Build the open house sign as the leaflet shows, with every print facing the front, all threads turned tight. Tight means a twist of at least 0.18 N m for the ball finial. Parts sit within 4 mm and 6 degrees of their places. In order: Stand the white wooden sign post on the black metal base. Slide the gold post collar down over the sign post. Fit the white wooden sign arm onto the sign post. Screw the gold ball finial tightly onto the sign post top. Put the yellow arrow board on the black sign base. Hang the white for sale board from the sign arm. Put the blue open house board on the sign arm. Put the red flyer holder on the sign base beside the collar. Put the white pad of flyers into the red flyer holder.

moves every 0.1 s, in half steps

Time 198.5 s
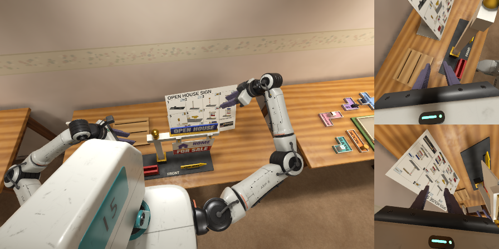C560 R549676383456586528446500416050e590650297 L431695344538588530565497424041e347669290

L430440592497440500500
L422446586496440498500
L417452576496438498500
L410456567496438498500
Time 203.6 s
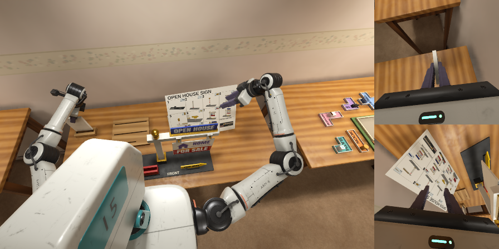C560 R549676383456586528446500416050e590650297 L343710378450587497493500600011e364660306

L529444521500528500500
L527460519501526502500
L519478515501518502500
L508490507500508500500
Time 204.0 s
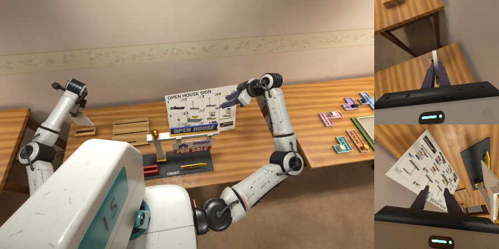C560 R549676383456586528446500416050e590650297 L348702381450586505509500600011e363656306

hold
hold
L500500500
L504498502500504500500
L514496505500512500500
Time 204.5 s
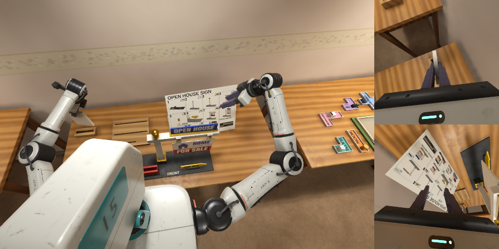C560 R549676383456586528446500416050e590650297 L349702382450586506512500599011e363656306

L526490510501522502500
L538486513501530502500
L549480515501540502500
L561476514501550502500
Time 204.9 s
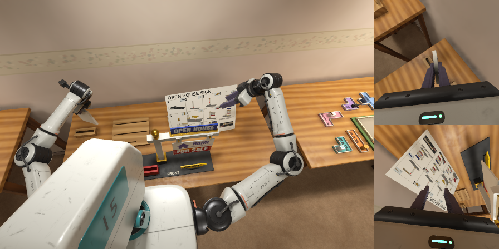C560 R549676383456586528446500416050e590650297 L358699385452586520537499593011e361656304

L570474509501556502500
L575472503500558503500
L579472494500560503500
L582472485498560501500
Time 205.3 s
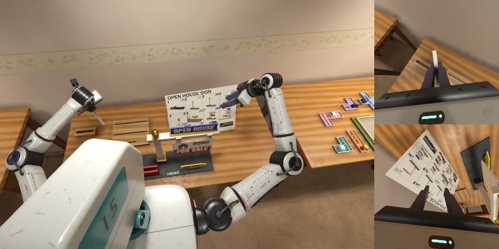C560 R549676383456586528446500416050e590650297 L375693384464584540574500567011e356655301

L582472475498560501500
L582472465500560503500
L582472452501560504500
L583472441501558504500
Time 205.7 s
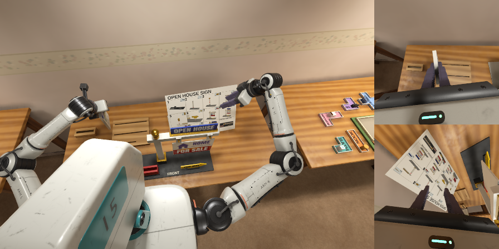C560 R549676383456586528446500416050e590650297 L393687376483583552596503528011e350654296

L583470428500558503500
L583470418499558506500
L583474411499560506500
L582478406499560506500
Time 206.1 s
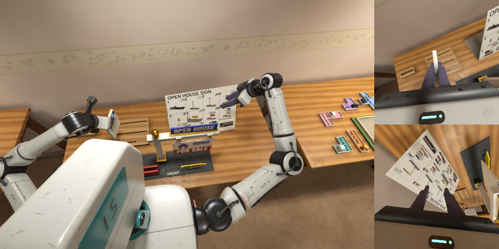C560 R549676383456586528446500416050e590650297 L414680355506583556597508478011e345652290

L579482406501560504500
L579486406502560503500
L577494410501560502500
L575502414500560503500
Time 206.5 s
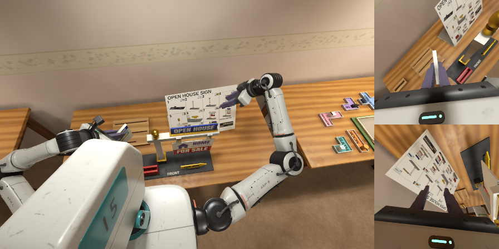C560 R549676383456586528446500416050e590650297 L428679338526582551581511442011e344653289

L570514418500560503500
L564526423500560500500
L559536429500560500500
L554546436498558501500
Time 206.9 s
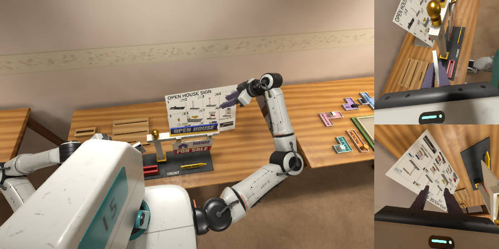C560 R549676383456586528446500416050e590650297 L442685321544583535547512412011e344657288

L548552441497554500500
L539554449497548500500e504536499
L528552461498536501500e502530499
L516550478500520500500
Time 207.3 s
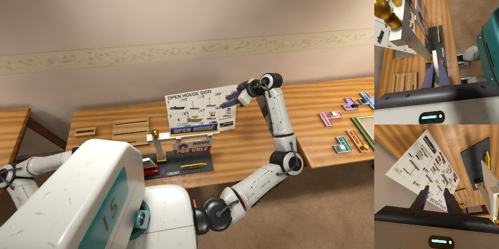C560 R549676383456586528446500416050e590650297 L450697311553583519517511402011e344665289

L505546491500508500500
R500500500 L502536499
L500520500
L500508500
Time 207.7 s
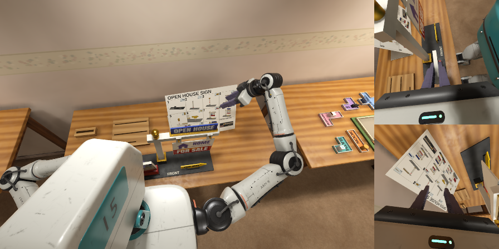C560 R549676383456586528446500416050e590650297 L450703311553583518515511402011e344670287

hold
hold
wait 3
L500502503
L500504503498502501500
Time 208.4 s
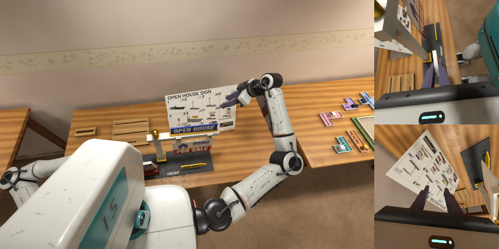C560 R549676383456586528446500416050e590650298 L450704311553583518515511402011e344670287

L501506502
L500506500501500502500
L499506498
L496506498500500500500
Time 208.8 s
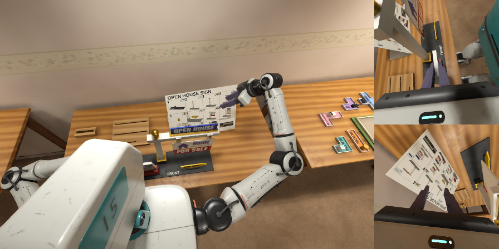C560 R549676383456586528446500416050e590650298 L450705311552584517515511402011e344671287

L494506499497500500500
L496506501496500501500
L499506506496500501500
L501506507494500502500
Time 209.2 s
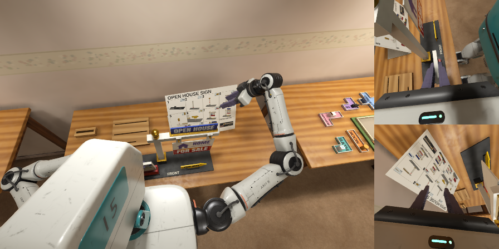C560 R549676383456586528446500416050e590650298 L450707312552584515515508401011e344671286

L502506506492500503500
L502506506494500505500
L502506506495500504500
L501508507494498502500
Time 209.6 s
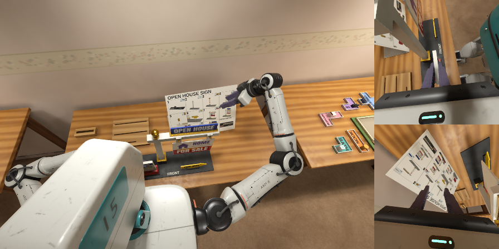C560 R549676383456586528446500416050e590650298 L450708313550586511515504401011e346672289

L502508506494500502500
L504508505
L502510503498500501500
L500510503
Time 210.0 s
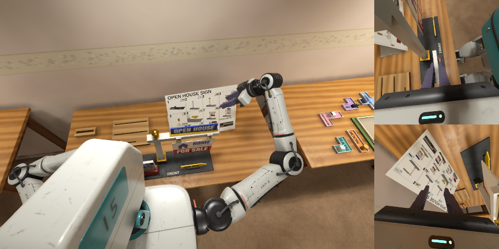C560 R549676383456586528446500416050e590650298 L451710314549587508514501401011e348672290

L500510503
L500510500
L500510500
L500510500
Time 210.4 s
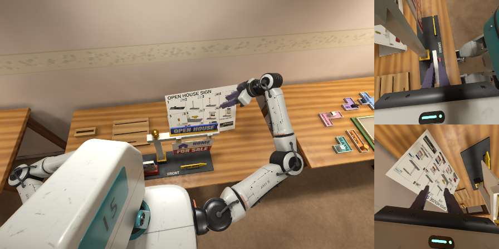C560 R549676383456586528446500416050e590650298 L451713314549587508515501401011e348674290

L500510500
L500510500
L500510500
L500510500
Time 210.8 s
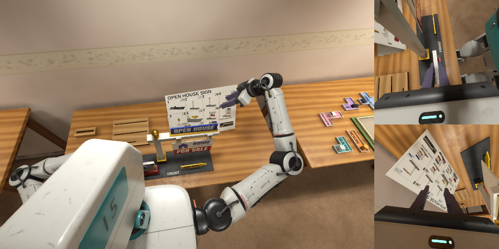C560 R549676383456586528446500416050e590650298 L451715314549587508514501401011e348675289

L500510500
L500510500
L500510500
L500510500
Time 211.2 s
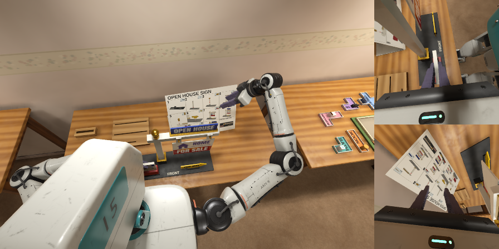C560 R549676383456586528446500416050e590650298 L451717314549587508514501401011e348676289

L500510500
L500512500
L499510498
hold
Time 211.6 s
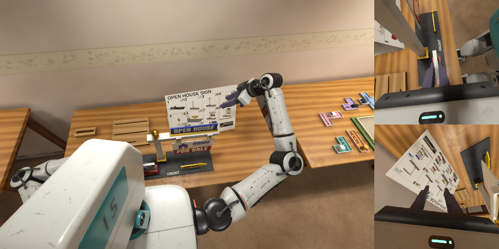C560 R549676383456586528446500416050e590650298 L451720314549587508515501401011e347677288

hold
L500500500498500501500
hold
hold
L500502500500500500517
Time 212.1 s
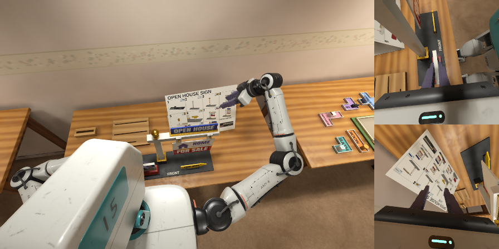C560 R549676383456586528446500416050e590650298 L451719314549587508515501401011e347677288

hold
hold
hold
hold
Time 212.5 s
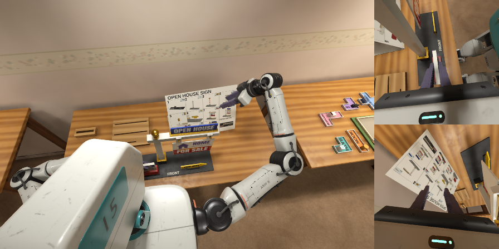C560 R549676383456586528446500416050e590650298 L451720314549587508515501401028e347678288

hold
hold
hold
hold
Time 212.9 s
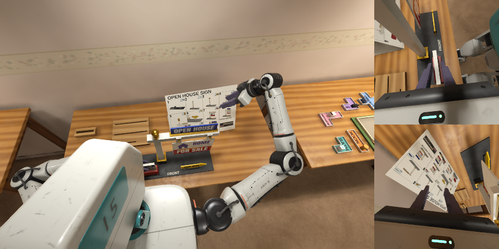C560 R549676383456586528446500416050e590650298 L451720314549587508515501401028e347678288

hold
hold
hold
hold
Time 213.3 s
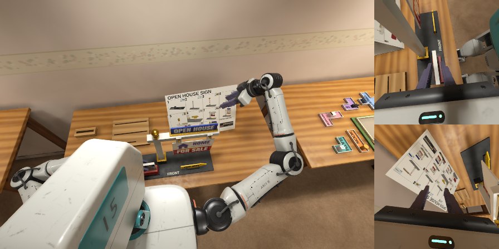C560 R549676383456586528446500416050e590650298 L451720314549587508515501401028e347678288

hold
hold
hold
L500486500
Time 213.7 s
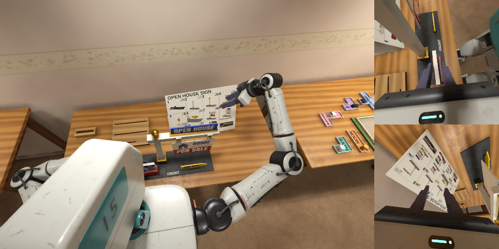C560 R549676383456586528446500416050e590650298 L451720314549587508515501401028e347678288

L500468500
L500450500
L496436501
L482430503500496500500
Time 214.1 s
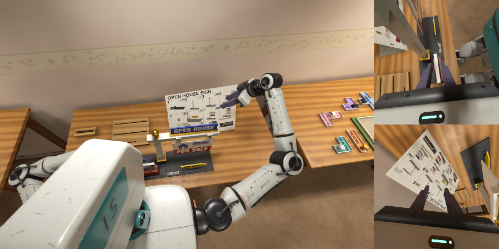C560 R549676383456586528446500416050e590650298 L450710314549587508515501401028e348673290

L465432510500492497500
L438440518500486497500
L413450524500480500500e445464436
L394468529499474506500
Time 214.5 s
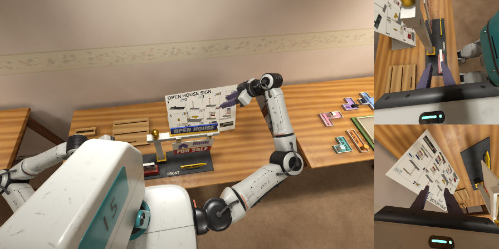C560 R549676383456586528446500416050e590650297 L438696318549586514525501403028e340665282

L386484530496468508500
L390498532495468509500
L402506533495470506500
L419510530496474505500
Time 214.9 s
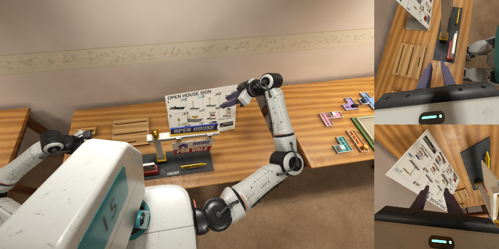C560 R549676383456586528446500416050e590650297 L412695325540589522549500413028e331661264

L437508526498478504500
L456506519500484503500
L471504512501490502500
L485502507
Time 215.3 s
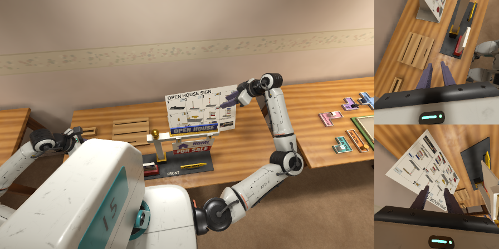C560 R549676383456586528446500416050e590650297 L404696328536590525557500418028e330661261

hold
hold
hold
hold
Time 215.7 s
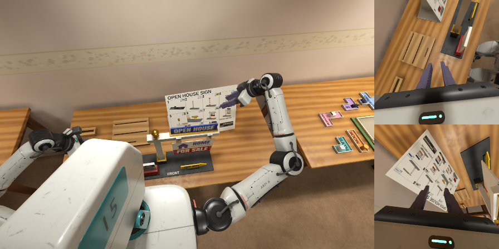C560 R549676383456586528446500416050e590650297 L403696329536590526558501418028e329661261

hold
hold
hold
hold
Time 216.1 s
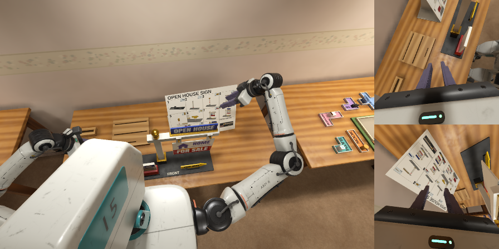C560 R549676383456586528446500416050e590650297 L403696329536590526558501418028e329661261

done
